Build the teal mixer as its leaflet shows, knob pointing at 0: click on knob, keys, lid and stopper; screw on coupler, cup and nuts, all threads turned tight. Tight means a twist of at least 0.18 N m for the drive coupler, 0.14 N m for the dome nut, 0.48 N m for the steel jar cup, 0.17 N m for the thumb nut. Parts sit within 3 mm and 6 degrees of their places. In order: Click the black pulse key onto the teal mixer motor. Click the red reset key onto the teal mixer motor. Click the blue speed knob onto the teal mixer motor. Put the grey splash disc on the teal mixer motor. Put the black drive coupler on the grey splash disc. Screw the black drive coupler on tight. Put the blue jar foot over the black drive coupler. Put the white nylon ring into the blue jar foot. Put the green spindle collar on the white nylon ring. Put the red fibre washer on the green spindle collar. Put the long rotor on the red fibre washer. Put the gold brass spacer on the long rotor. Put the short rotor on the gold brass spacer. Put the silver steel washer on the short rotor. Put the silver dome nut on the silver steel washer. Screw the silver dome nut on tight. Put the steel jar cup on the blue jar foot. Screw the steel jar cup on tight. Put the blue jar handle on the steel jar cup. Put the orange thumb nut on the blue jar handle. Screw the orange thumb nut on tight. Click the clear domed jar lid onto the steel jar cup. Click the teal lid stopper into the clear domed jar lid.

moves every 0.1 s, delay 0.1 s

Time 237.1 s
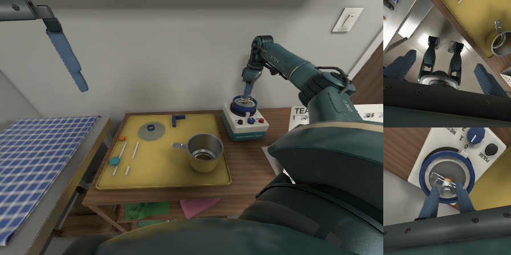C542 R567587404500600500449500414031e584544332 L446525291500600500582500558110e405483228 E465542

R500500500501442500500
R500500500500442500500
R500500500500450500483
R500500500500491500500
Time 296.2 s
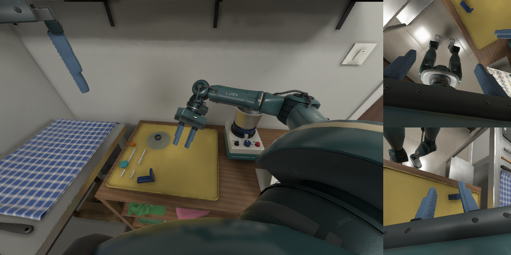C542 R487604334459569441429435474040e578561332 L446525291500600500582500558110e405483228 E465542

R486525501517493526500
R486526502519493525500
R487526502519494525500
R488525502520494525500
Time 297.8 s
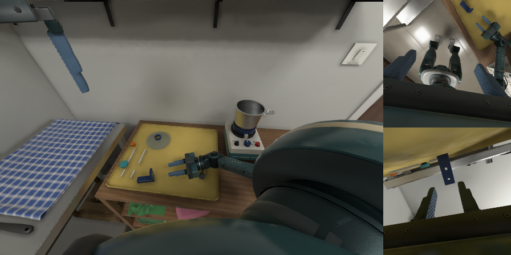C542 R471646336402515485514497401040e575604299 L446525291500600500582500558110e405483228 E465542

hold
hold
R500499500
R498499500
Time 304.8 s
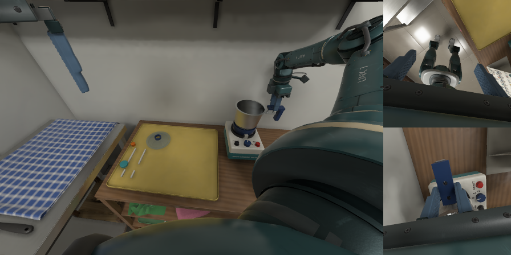C542 R600598392514599495497496400027e587516326 L446525291500600500582500558110e405483228 E465542

R497502501
R499504500
R500505500
R500506500
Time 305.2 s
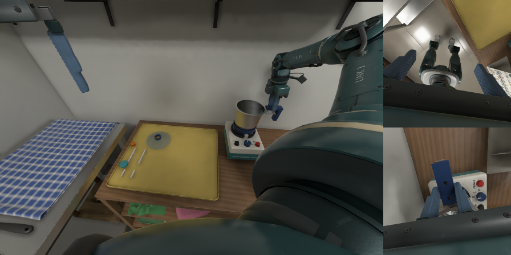C542 R599600393514599495498496400027e586517326 L446525291500600500582500558110e405483228 E465542

R500506500
R500506500
R500505500
R500506500
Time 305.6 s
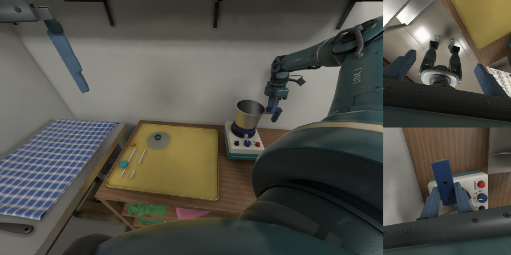C542 R599602393514599495497496400027e586518327 L446525291500600500582500558110e405483228 E465542

R500506500
R500505500
R500503500
hold
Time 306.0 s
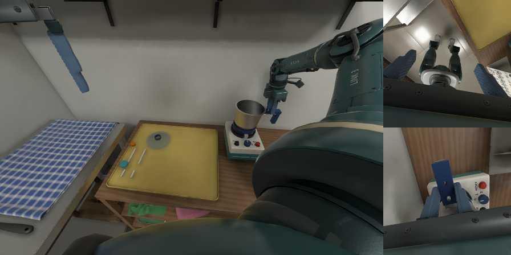C542 R600604393514599495498496400027e586519327 L446525291500600500582500558110e405483228 E465542

R500500500
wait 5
R499500500500500500510
R499500500500500500508
hold
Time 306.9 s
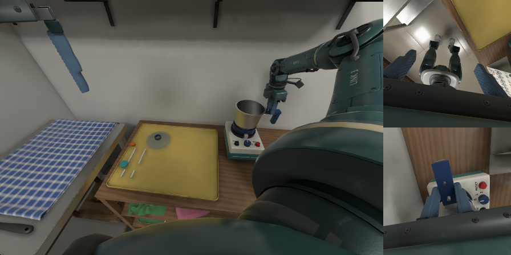C542 R599604393514599495497496400027e586519327 L446525291500600500582500558110e405483228 E465542

R500500500
R500495500
R501485500
R498477497501500501500
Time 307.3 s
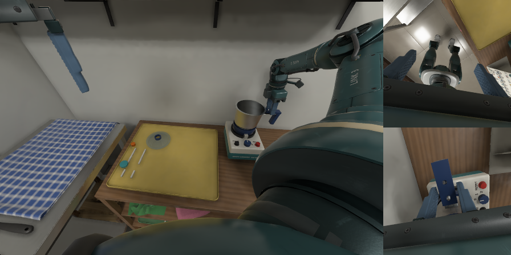C542 R599604393514599495498496400035e586519327 L446525291500600500582500558110e405483228 E465542

R494473491502499504500
R488475482504499507500e516475474
R481482471505499509500e515468468
R476487463505500511500e514467463
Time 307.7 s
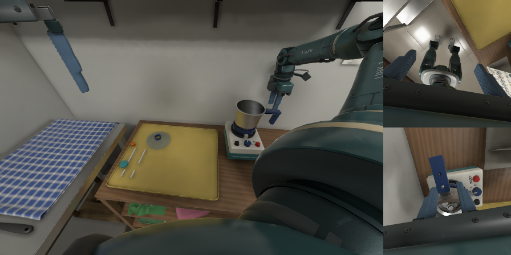C542 R595592387506600500499500400035e592506316 L446525291500600500582500558110e405483228 E465542

R473492458505500512500e515471459
R471496455505499512500e516478457
R472497457505499511500e515485458
R475498462505500510500e512489463
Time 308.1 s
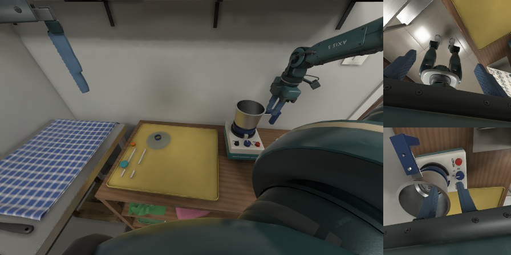C542 R584590371491599508499508400035e597498302 L446525291500600500582500558110e405483229 E465542

R480499471504500508500e508492472
R486500481502499506500e505496482
R493500491
R498500498500500501500
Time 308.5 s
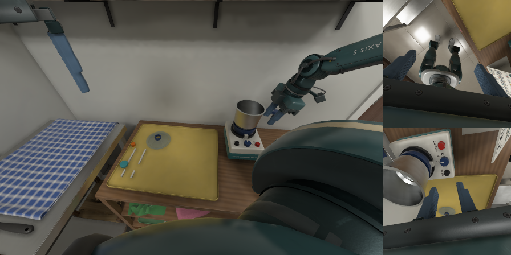C542 R575589358479597514498514401035e601494289 L446525291500600500582500558110e405483229 E465542

hold
hold
B501501502
B504503510
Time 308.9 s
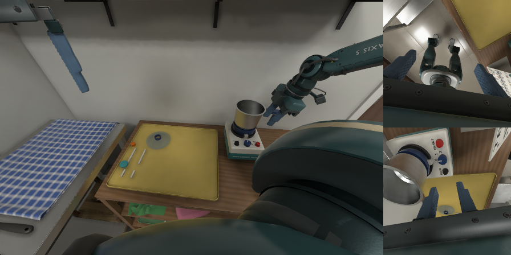C542 R575589357478596514498514401035e601494288 L446525291500600500582500558110e405483229 E465542

B510507523
B516512538
B520517551
B524520560
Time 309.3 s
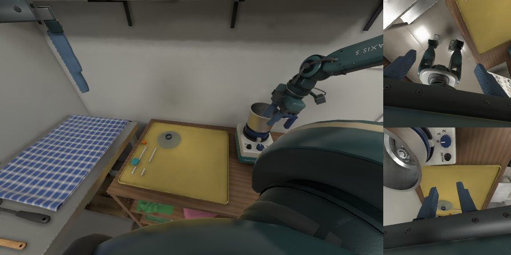C542 R574589357477596514498514401035e601494288 L446525291500600500582500558110e405483228 E465542

B527523567
B528524570
B528524571
B527523568
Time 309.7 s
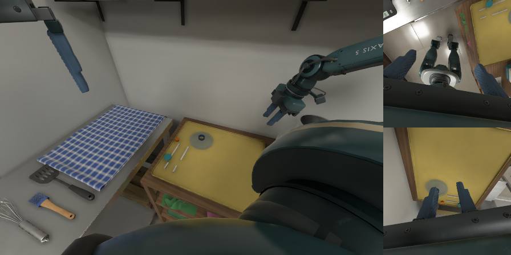C542 R575589357478597514498514401035e601494288 L446525291500600500582500558110e405483228 E465542

B524521562
B520517552
B516513541
B511509528
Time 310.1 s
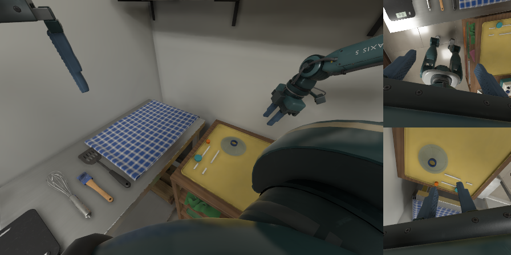C542 R575589357478597514498514401035e604494287 L446525291500600500582499558110e407483230 E465542

B506504513
hold
hold
hold
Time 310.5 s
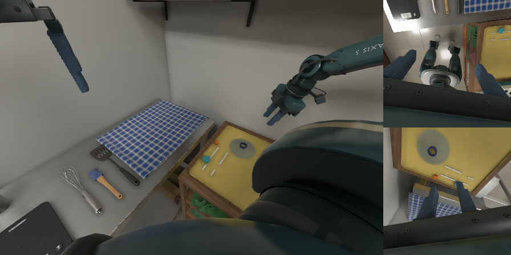C542 R575589357478597514498514401035e601494289 L446525291500600500582500558110e405483228 E465542

hold
hold
hold
hold
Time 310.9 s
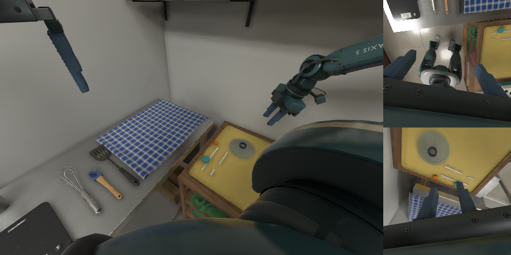C542 R575589357478596514498514401035e601494288 L446525291500600500582500558110e405483228 E465542

R498508503499500504500
R494516506497499508500
R491526511495499512500
R488534515494501514500
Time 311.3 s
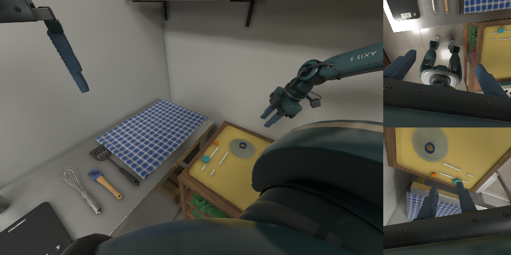C542 R573594359470595511498511401035e604499291 L446525291500600500582500558110e405483229 E465542

R484542518493502514500
R480545520492503512500
R477545521492506508500
R475544522492508503500
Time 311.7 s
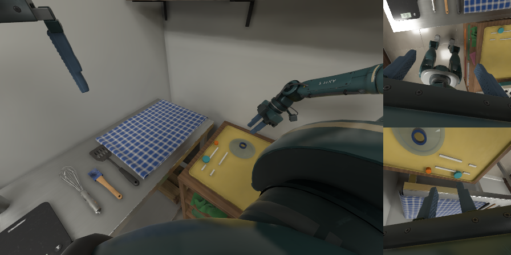C542 R563615369451587501492497400035e607525307 L446525291500600500582500558110e405483228 E465542

R473543522492510497500
R472542522492512493500
R471539522493514488500
R471536522494515484500
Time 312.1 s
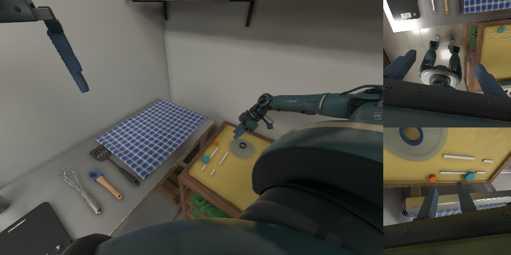C542 R553632377457590497477486404035e603545315 L446525291500600501582500558110e405483228 E465542

R471531521496516482500e466539522
R473526519497515481500e461530523
R476520517499514481500
R480517513500513482500
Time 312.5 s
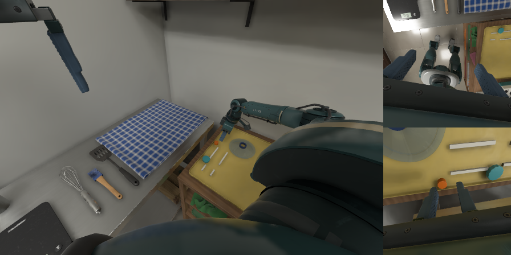C542 R540645385482598498453489412035e589565324 L446525291500600500582500558110e405483228 E465542

R486512510501509487500
R491507506501506492500
R496503503501503496500
hold
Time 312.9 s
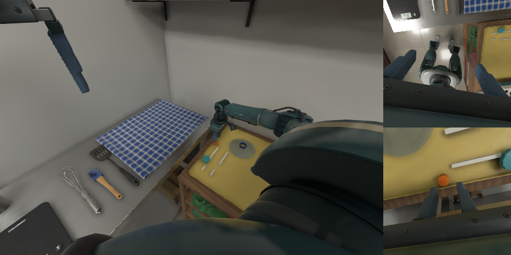C542 R534650389499600500441499419035e576571330 L446525291500600500582500558110e405483228 E465542

hold
hold
R504513502
R507525503
R504525502
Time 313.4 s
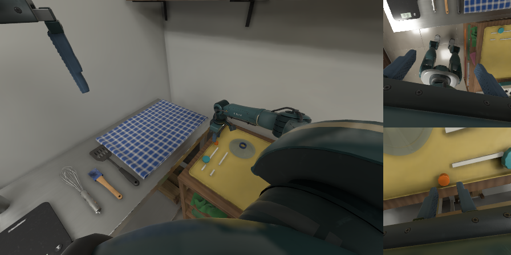C542 R535652390500600500441500419035e574572330 L446525291500600500582500558110e405483229 E465542

R501519501
R500511500
hold
hold
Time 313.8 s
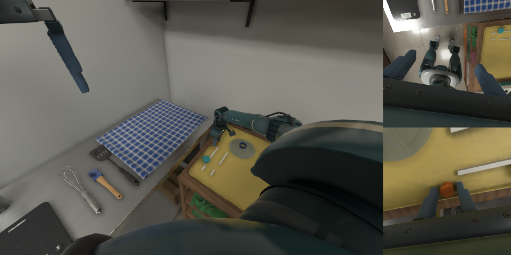C542 R536660390500600500441500419035e571576330 L446525291500600500582500558110e405483228 E465542

R500499500500500499479
hold
hold
hold
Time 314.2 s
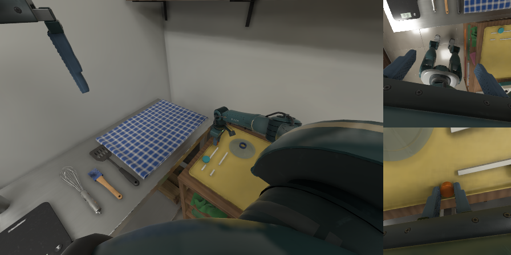C542 R536660390500600500442500419024e570576330 L446525291500600500582500558110e405483228 E465542

hold
hold
R500488500
R500474500
R501459500
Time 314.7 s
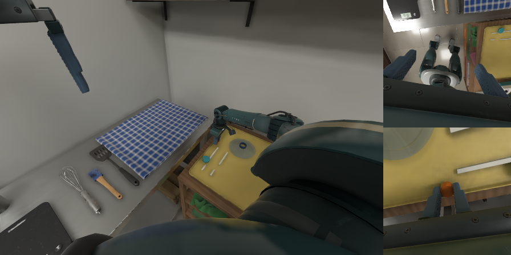C542 R536654390501600500442501419023e573573330 L446525291500600500582500558110e405483228 E465542

R500448500
R500440500
R500439499499499500500
R500441499
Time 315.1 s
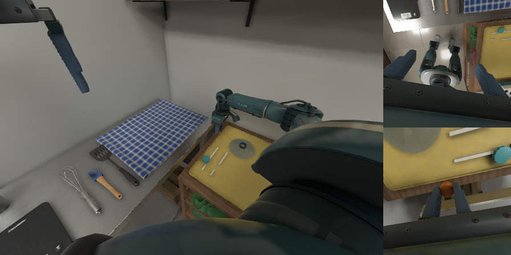C542 R536633390500600500442501419023e579566330 L446525291500600500582500558110e405483228 E465542

R500445500
R500456500
R500469500
R500484500
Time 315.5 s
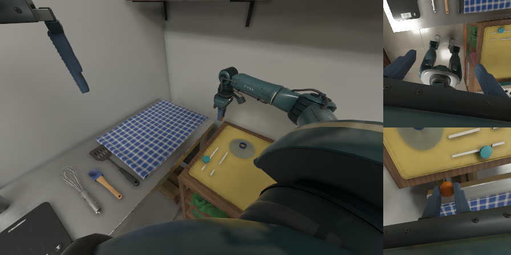C542 R536611390500600500442500419023e582558331 L446525291500600500582500558110e405483229 E465542

hold
hold
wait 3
R500501500
hold
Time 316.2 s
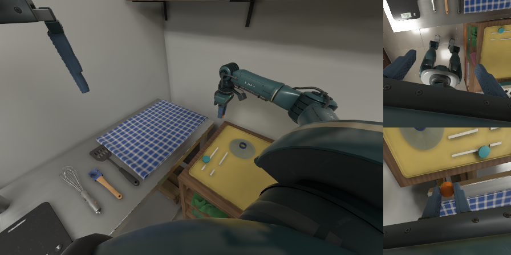C542 R536608390500600500442500419023e582557331 L446525291500600500582500558110e405483228 E465542

hold
hold
B498499496
B494496486
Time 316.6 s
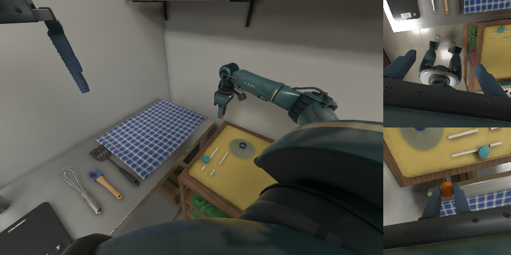C542 R536609390500600500442500419023e582557331 L446525291500600500582500558110e405483228 E465542

B488491472
B481486458
B476483446
B472481437
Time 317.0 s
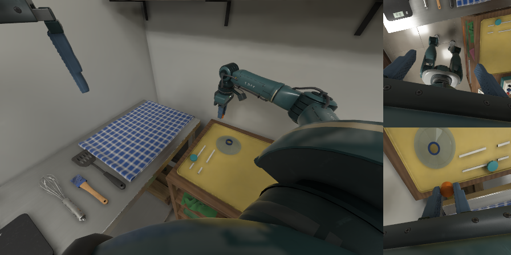C542 R536609390501600500442500419023e579557333 L446525291500600500582500558110e404483227 E465542

B469480432
B468479429
B469479430
B471481435
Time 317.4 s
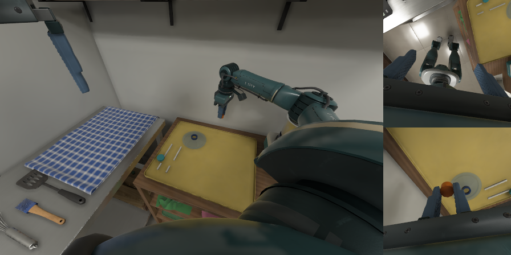C542 R536609390500600500442500419023e577557334 L446525291500600500582500558110e403483226 E465542

B475483443
B479486452
B485490465
B491494479
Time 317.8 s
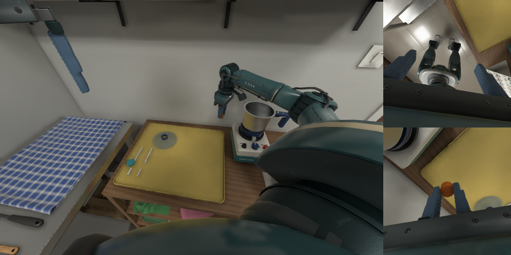C542 R536609390500600500442500419023e582557331 L446525291500600500582500558110e405483229 E465542

hold
hold
hold
hold
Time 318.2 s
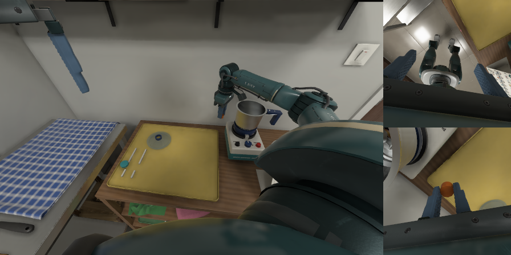C542 R536609390500600500442500419023e583557331 L446525291500600500582500558110e406483228 E465542

hold
R502490500500496500500
R505479500500491500500
R516471500500486500500
